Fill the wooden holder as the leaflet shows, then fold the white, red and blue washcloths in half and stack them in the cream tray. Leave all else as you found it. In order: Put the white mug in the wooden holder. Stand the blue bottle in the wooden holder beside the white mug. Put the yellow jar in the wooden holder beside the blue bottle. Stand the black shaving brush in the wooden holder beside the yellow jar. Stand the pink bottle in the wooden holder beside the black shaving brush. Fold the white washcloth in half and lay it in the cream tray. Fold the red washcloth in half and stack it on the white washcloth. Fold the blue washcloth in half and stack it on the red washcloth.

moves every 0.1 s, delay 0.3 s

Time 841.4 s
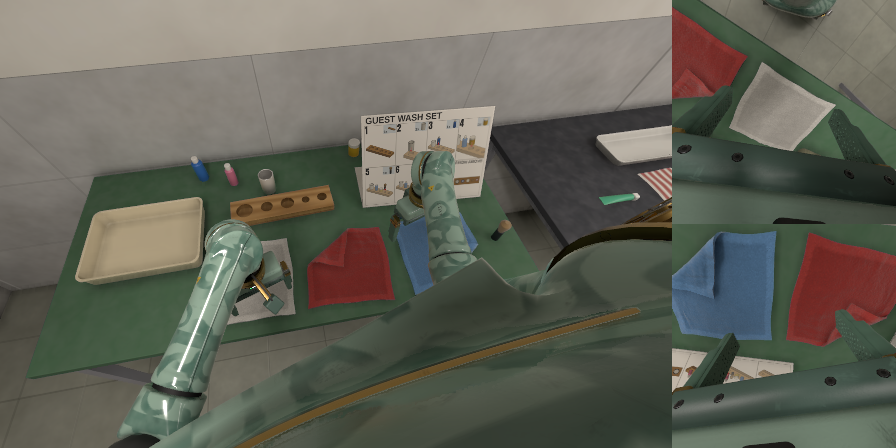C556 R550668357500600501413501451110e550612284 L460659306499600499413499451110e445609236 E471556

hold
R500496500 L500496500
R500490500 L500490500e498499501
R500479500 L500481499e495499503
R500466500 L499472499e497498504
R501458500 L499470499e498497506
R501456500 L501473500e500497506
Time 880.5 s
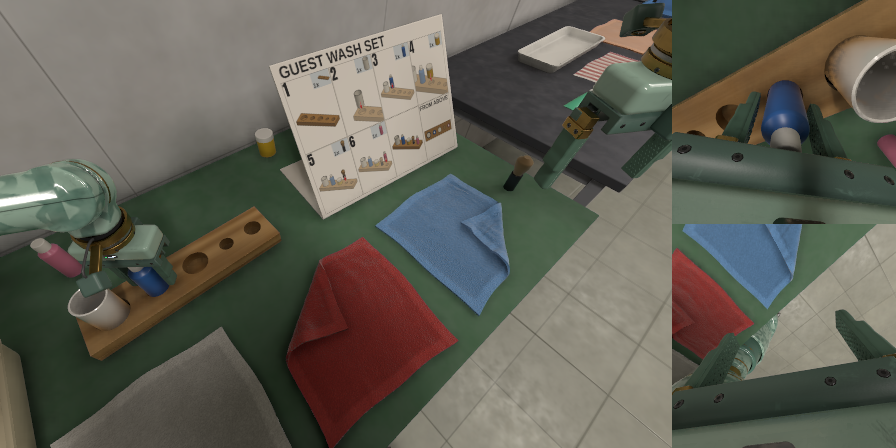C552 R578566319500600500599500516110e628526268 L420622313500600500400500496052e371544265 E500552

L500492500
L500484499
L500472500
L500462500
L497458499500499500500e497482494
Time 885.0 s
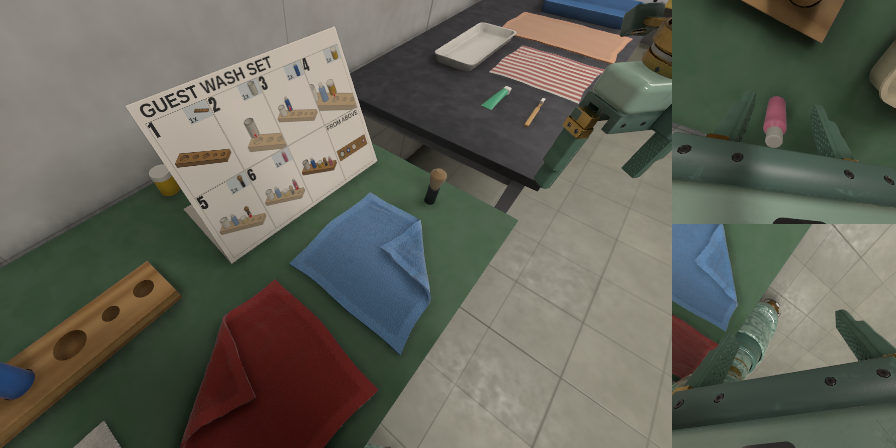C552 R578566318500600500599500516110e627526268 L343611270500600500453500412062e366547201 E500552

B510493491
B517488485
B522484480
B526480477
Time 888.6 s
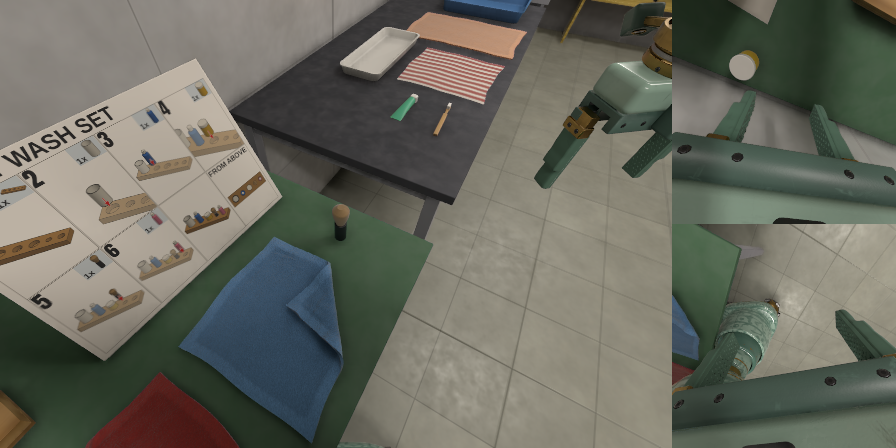C552 R578566318500600500599500516110e628526268 L345588307500600500468500405062e362538235 E500552

L499539516501496501500e506506518
L500545507501496501500
L499539501
L499529498501498500500
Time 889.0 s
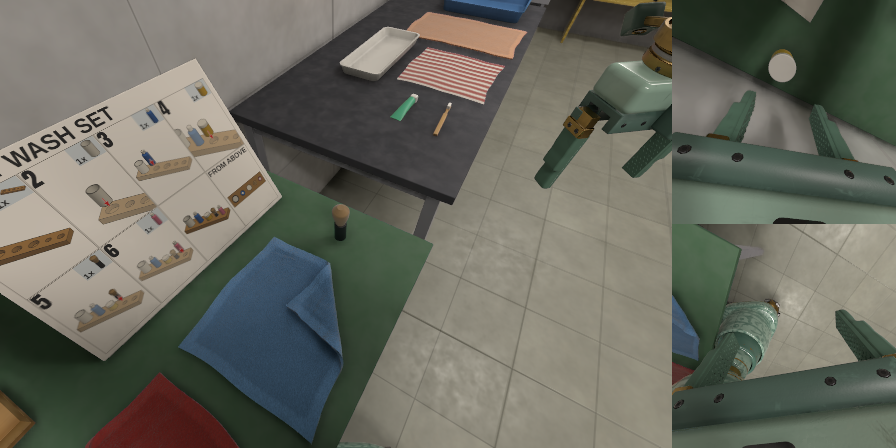C552 R578566318500600500599500516110e628526268 L345596324501600499474499403062e366539254 E500552

L499515499
L499506499
hold
hold
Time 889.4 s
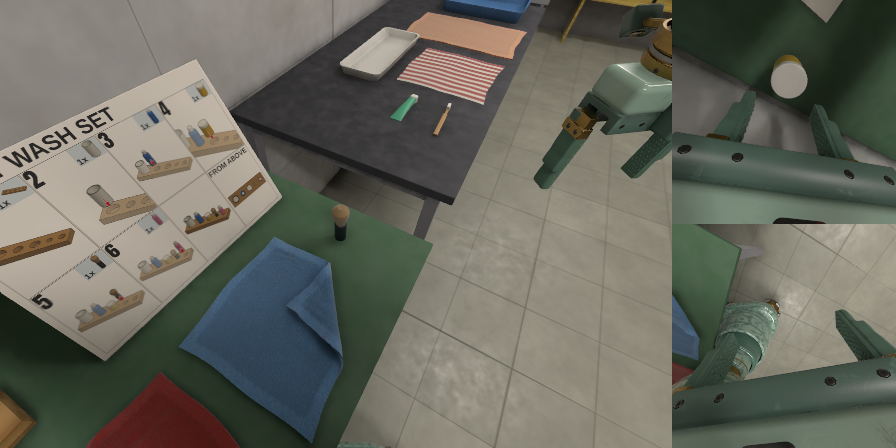C552 R578567319500600500599500516110e628526268 L345611325500600500478500402062e368542257 E500552

hold
L504504498
L507509497
L508519495
L508526495
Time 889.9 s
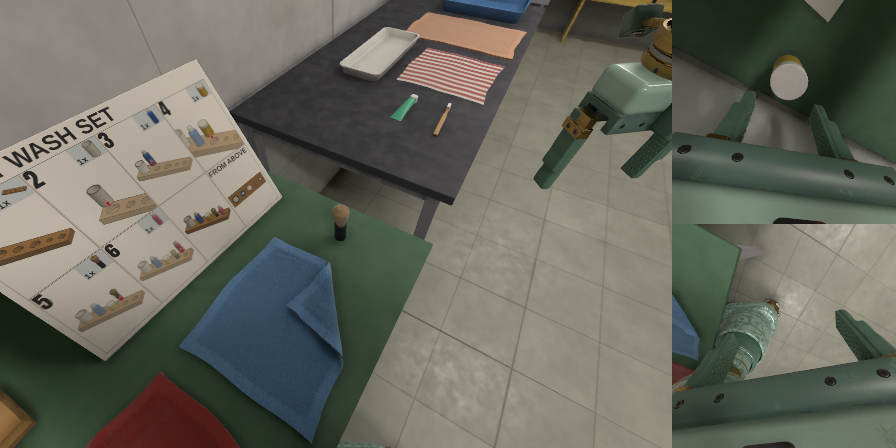C552 R578567319500600500599500516110e628526268 L345612324500600500478500402062e367543257 E500552

L505527497
L503522499500500500478
L501514499
L500507499
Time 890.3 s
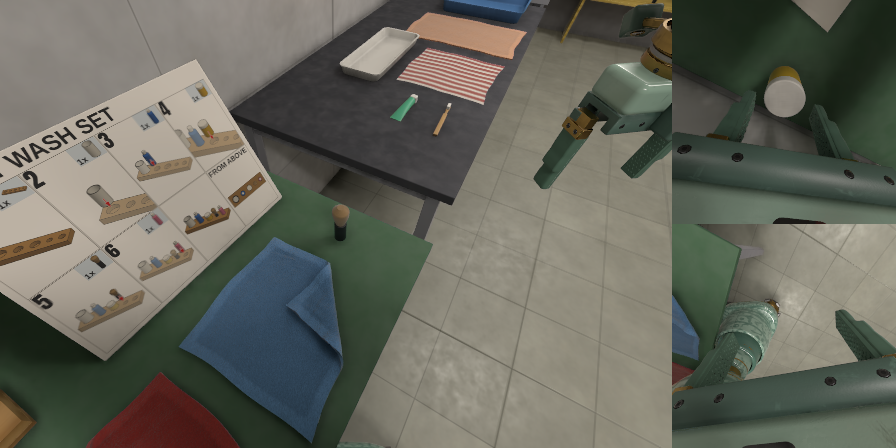C552 R578567319500600500599500516110e628526268 L348619323500600500478500402062e367545256 E500552

hold
L500506499
L500506499500500500495
hold
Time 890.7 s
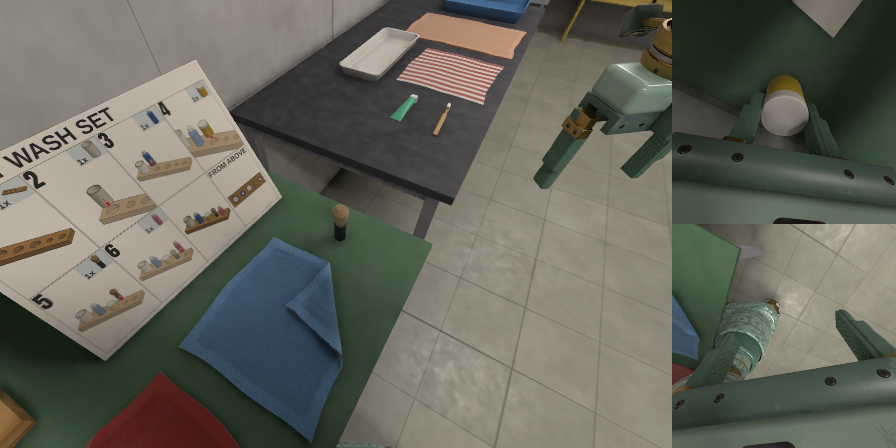C552 R578567319500600500599500516110e628526269 L348625323500600500478500402044e368547258 E500552

hold
L500501499
L499495498
L496485494
L492477488500501500500
L485476478500503500500
L478481469
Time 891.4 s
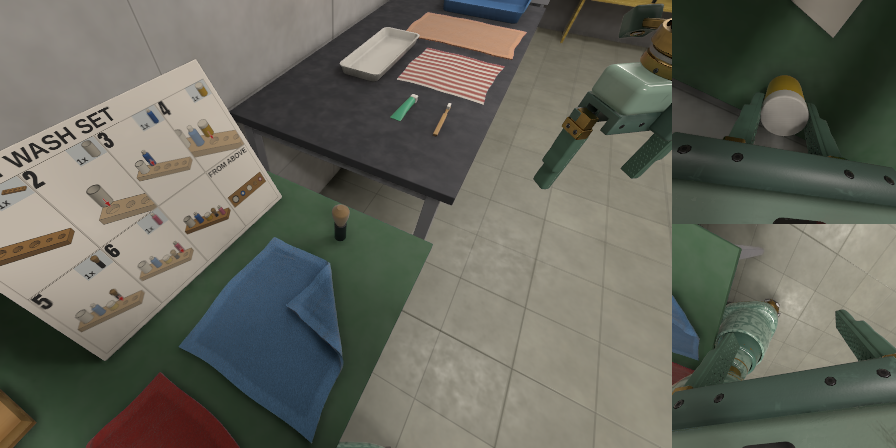C552 R578567319500600500599500516110e628526268 L348624323500600500478500402044e368546257 E500552

L471487460500503499500
L469491455500504500500
L473493451499505500500
L480494450499505500500
